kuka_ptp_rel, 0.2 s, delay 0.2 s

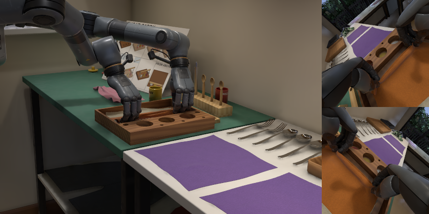R joints 98 28 -104 102 73 -79 143, 539 36 842, -7 13 -99, 70 -70 -15, 0, tips 17 46 123, 25 60 125, 6 56 126, -13 54 121. L joints 68 39 -62 63 95 -66 -36, 686 133 845, -11 14 -98, -39 91 17, 0, tips 16 -44 123, 24 -57 124, 6 -56 126, -13 -54 121. Torso joints 601. Base. Camera 704 -1253 1264, -5 96 -29, 100 5 2

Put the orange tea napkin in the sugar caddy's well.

R: PTP_REL {A1 0.65, A2 0.10, A3 0.22, A4 0.64, A5 0.12, A6 -0.93, A7 0.37}
R: GRIP(12.3)
R: SET_thumb({thumb_x 0.1, thumb_y -1.5, thumb_z -0.2})
R: SET_index({index_x 0.4, index_y 2.8, index_z 0.0})
R: SET_middle({middle_x 0.0, middle_y 2.5, middle_z 0.0})
R: SET_ring({ring_x -0.3, ring_y 2.8, ring_z 0.0})
L: PTP_REL {A1 -0.23, A2 1.18, A3 0.67, A4 1.58, A5 0.42, A6 -0.24, A7 0.12}
L: GRIP(14.1)
L: SET_thumb({thumb_x -0.3, thumb_y 3.8, thumb_z -0.1})
L: SET_index({index_x 0.5, index_y -4.7, index_z 0.2})
L: SET_middle({middle_x 0.0, middle_y -4.9, middle_z -0.1})
L: SET_ring({ring_x -0.3, ring_y -3.8, ring_z 0.0})
